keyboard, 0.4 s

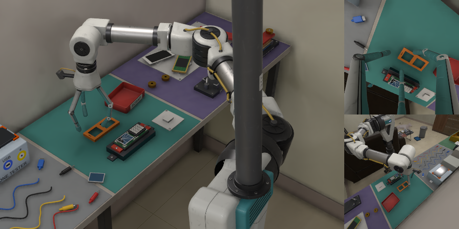R -236 1179 1393, -3 100 -3, 62 4 79, 75, tips 0 -43 199, 38 22 199, -38 22 199. Camera 1248, 1 63 77, 100 -2 0

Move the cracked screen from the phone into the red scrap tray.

> z9 thumb 0 -9 2 index 8 5 2 middle -7 4 2
